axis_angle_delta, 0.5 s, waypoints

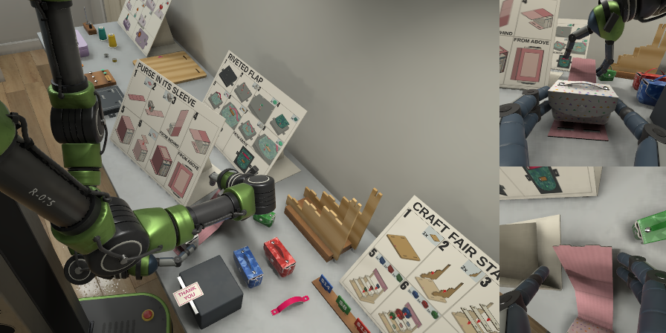R 435 144 930, -4 45 -89, 62 -69 -37, 99, tips 0 -59 146, 12 58 147, -12 58 146. L 295 40 899, 80 60 -7, 60 -80 0, 87, tips 0 52 145, 12 -53 147, -12 -52 147. Base. Camera 325 -553 1725, 17 71 -69, 98 -15 9

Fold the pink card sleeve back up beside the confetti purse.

right position: -0.8 1.4 1.7; rotation: 0.26 0.96 0.14 20.0; gripper: 10.0; thumb: 0.0 0.0 -0.1; index: 0.0 0.0 0.0; middle: 0.0 0.0 0.0
left position: 0.0 0.0 -0.1; rotation: -0.41 0.91 -0.04 0.1; gripper: 7.3; thumb: 0.0 -2.2 -0.1; index: 0.0 1.9 0.0; middle: 0.0 1.8 0.0
base: 0.0 0.0 0.0
